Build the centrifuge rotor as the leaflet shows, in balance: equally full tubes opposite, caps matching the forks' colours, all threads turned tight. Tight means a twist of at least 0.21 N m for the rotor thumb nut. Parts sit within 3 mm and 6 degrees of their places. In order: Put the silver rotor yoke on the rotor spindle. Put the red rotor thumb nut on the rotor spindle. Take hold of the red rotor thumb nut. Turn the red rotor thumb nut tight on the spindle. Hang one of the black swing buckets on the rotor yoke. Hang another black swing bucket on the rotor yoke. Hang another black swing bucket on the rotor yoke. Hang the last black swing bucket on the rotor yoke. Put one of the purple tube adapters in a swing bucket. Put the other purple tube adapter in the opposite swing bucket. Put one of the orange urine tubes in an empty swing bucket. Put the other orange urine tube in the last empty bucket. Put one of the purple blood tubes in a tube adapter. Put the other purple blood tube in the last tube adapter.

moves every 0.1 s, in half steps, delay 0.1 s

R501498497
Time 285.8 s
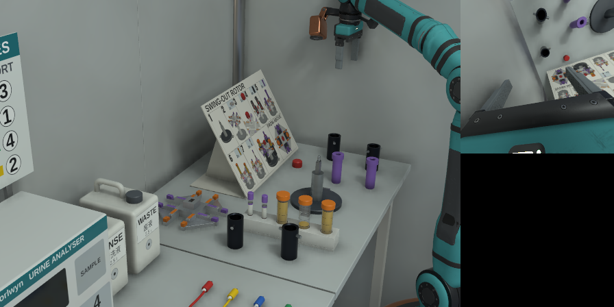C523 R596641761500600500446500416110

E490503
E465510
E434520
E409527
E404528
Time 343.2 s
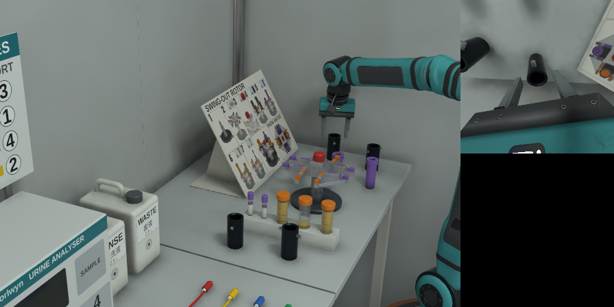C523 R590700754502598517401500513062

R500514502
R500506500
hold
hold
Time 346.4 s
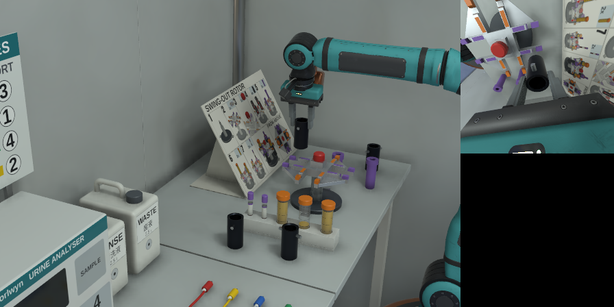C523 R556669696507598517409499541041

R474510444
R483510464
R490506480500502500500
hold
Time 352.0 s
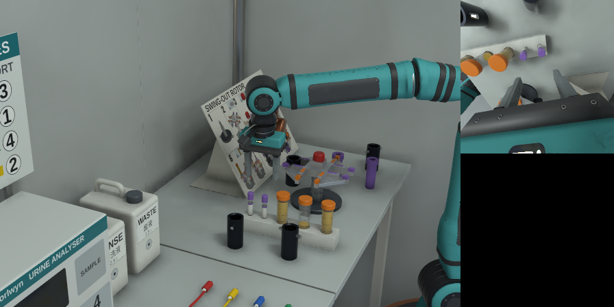C523 R524686643502600508406499535062

R437534380489490504500
R443536393491490503500
R453530410491492503500
R460522427492494502500
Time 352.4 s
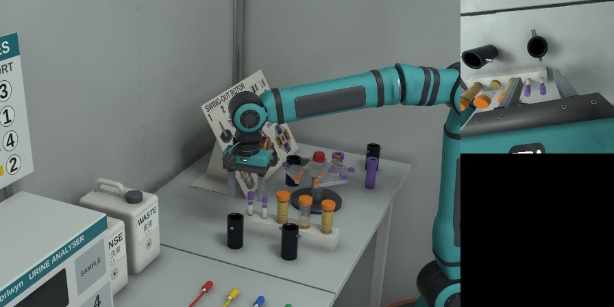C523 R514691624501600504404500530062

R470514449
R481508466496498501500
R489502482
hold
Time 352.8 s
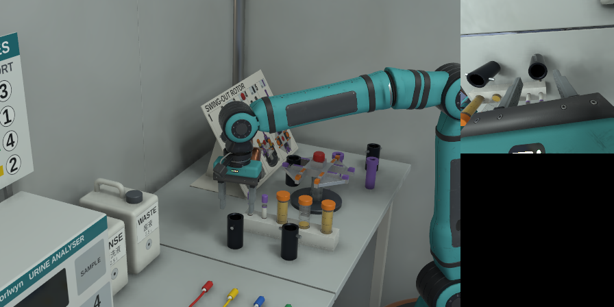C523 R509694616500600501404500528062

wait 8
R504496501
hold
hold
R502508501
R502518501
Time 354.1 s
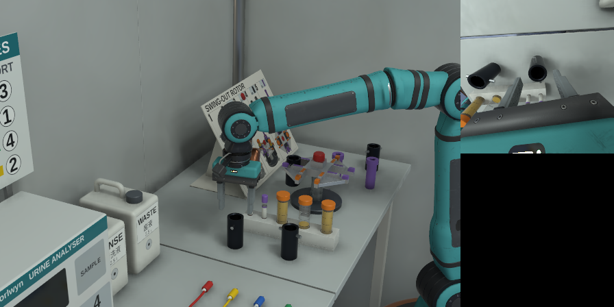C523 R508694615500600500404500528062

R502532501
R502540501
R502540501
R502534501500500500495
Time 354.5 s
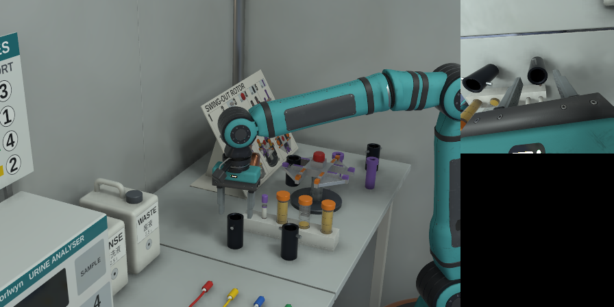C523 R508698616500600500404500528062

R502524501
R504516501
hold
hold
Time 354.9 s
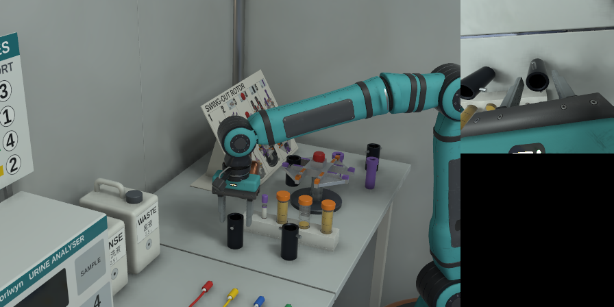C523 R508704616500600500404500528057

R502498499
R502498499500500500477
hold
hold
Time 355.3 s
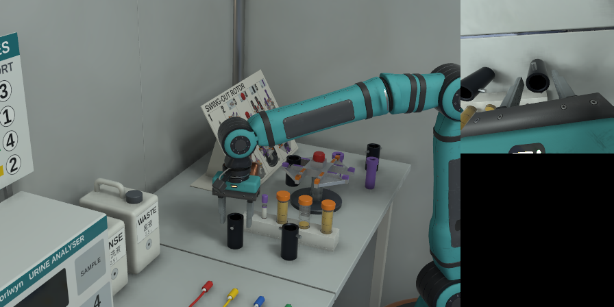C523 R509704616500600500404500528057

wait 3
R502488501499500502490
R502476501499498502500
R507458502501490502500
R512442505500480500500
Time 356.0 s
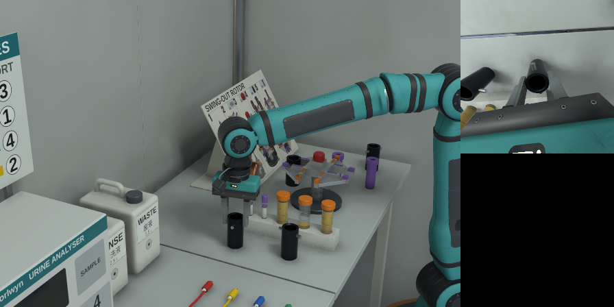C523 R508704616500600500404500528042

R520426511500470500500
R531416517500462500500
R540408525500456500500
R549406531502452500500
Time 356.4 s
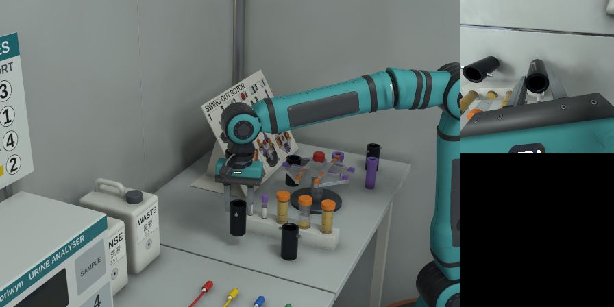C523 R510695616500600500401500517042

R555406538502452500500
R559408541502450500500
R562412546500450500500
R562416552500450500500
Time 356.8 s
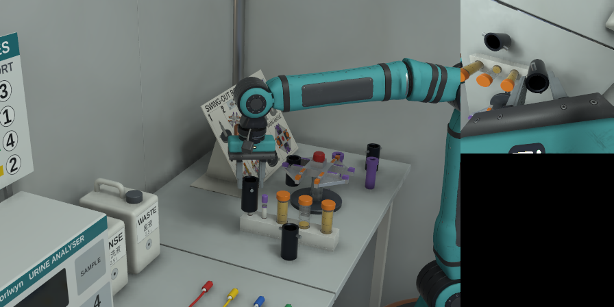C523 R518679622499600501401500488041

R564422560500450500500
R568430564500450500500
R571444571502450501500
R572460576502450501500
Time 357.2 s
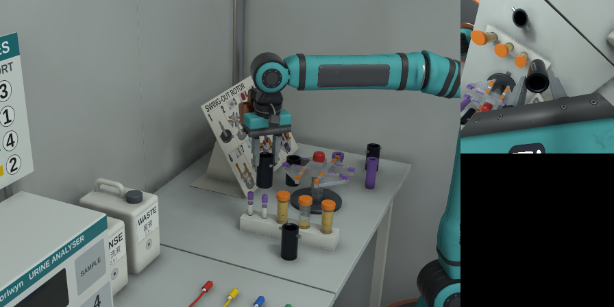C523 R528667631499600500408499460041

R575480581502450501500
R577496582503450499500
R578512580503450500500
R580524576503450500500
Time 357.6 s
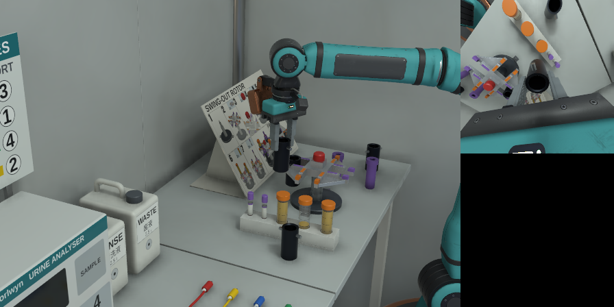C523 R539662643499600500423499437041

R577532567500454500500
R573532558500458500500
R562528545500464500500
R552524534503470500500
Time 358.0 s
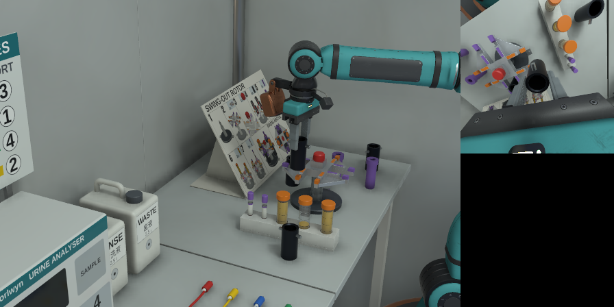C523 R551667655499600500442500419041

R540516524503478501500
R526510517501486502500
R516504509500492500500
hold
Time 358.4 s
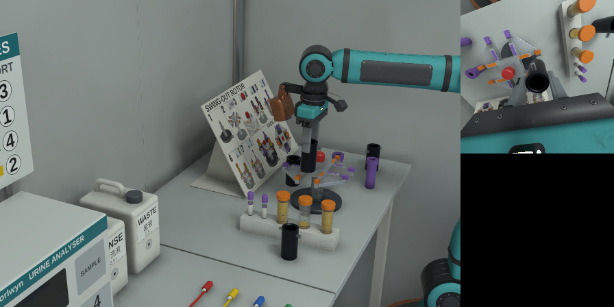C523 R558671660498600501454500411041

hold
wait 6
R501498497
hold
hold
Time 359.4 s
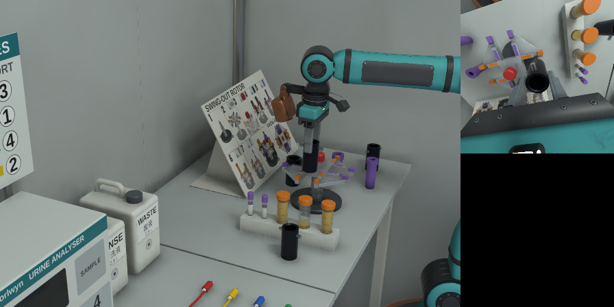C523 R559671660499600501455500410041

hold
hold
R502502499
R502506499502500499500
R502512499
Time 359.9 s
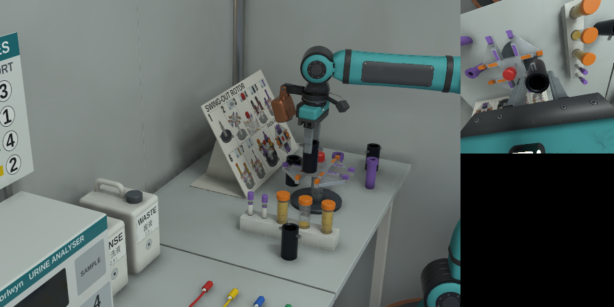C523 R559672660499600501455500410041

R502516499
R502520499
R502524499
R502530499
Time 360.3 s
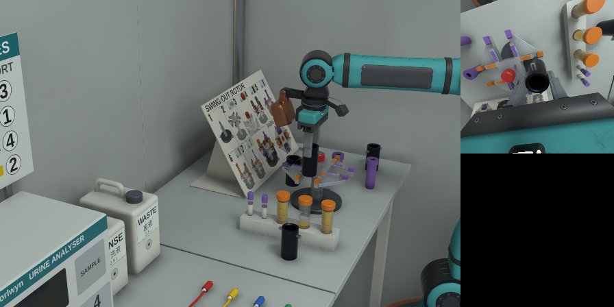C523 R559674660499600501455501410041

R502538499
R502548499
R502554499
R502554499
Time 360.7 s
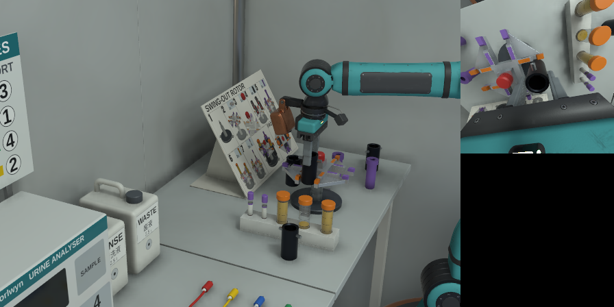C523 R559680660499600502455501410041

R502552499
R502544499
R502538499
R502528499
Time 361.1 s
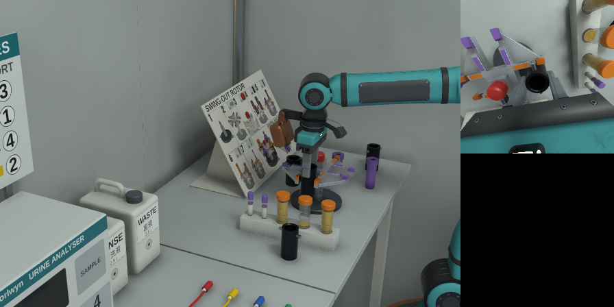C523 R559690660499600502455501410041

R503522501
R503514501
R502508499
R502504499
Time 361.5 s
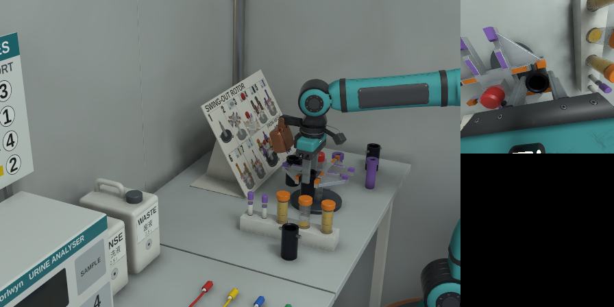C523 R559694660499600502455501410041

hold
hold
R502502499500500500511
hold
hold
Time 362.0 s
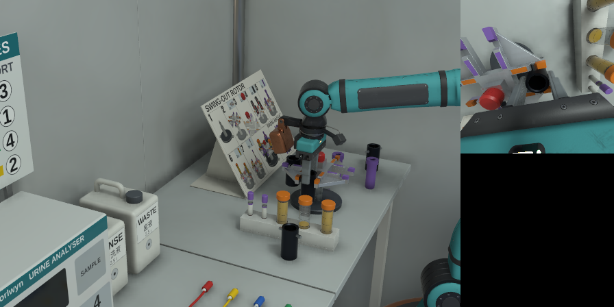C523 R559694660499600501455501410051

R502498499
R502492499
R502484499
R502470499
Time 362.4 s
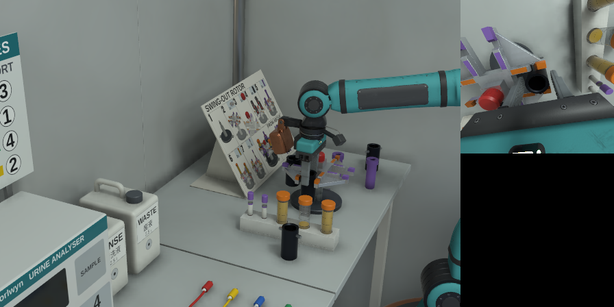C523 R559694660499600501455501410052

R502454499
R498444492
R496442479500502500500
R488446453500504500510
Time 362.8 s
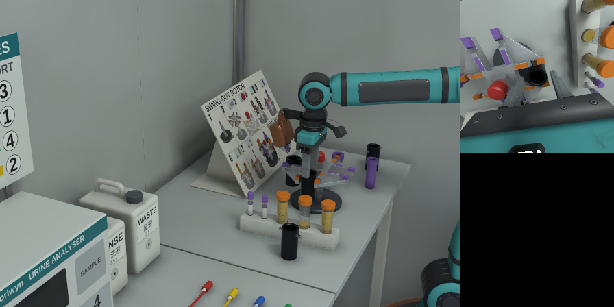C523 R559687659499600501455501410052

R475450419
R464460390498504501500
R459470373498504501500
R456482365497504499500
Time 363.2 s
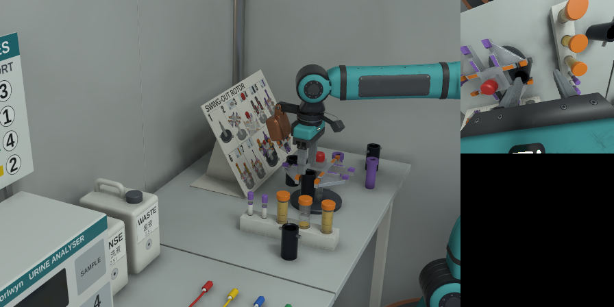C523 R555681650499600502454501411062

R456494361497504499500
R455506361497504499500
R455520363497504499500
R462536373497504499500
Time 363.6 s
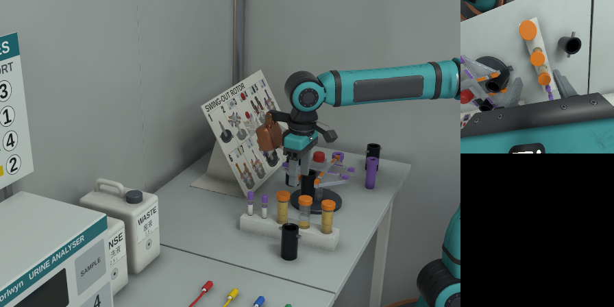C523 R547679626500600501452501412062

R469552387497504499500
R480562408498504501500
R490564430498504501500
R496554454
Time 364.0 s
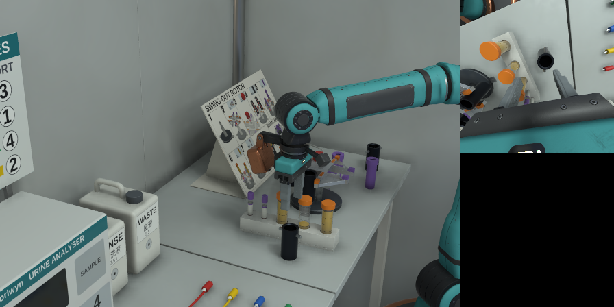C523 R542686610500600501450501413062

R502540471
R502526485
hold
hold
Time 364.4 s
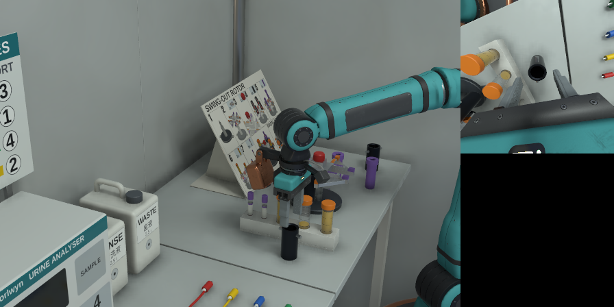C523 R542694603500600501449500414062

hold
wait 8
R504506502500502500500
R504518502
R504532502
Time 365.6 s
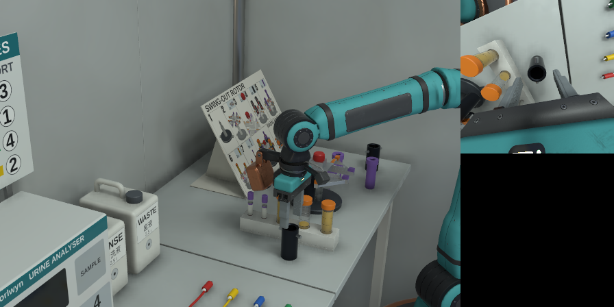C523 R542694603500600500449500414062

R503540501
R503540501
R503534501498500501495
R503524501
